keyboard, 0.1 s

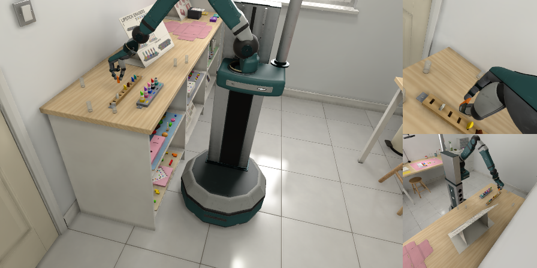R -360 613 1187, -3 99 -15, -97 0 23, 2, tips 15 34 124, 16 58 125, 7 44 68. Base. Camera 1526, 4 62 79, 100 -6 0

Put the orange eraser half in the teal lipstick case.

> x2 B -2 0 0.0
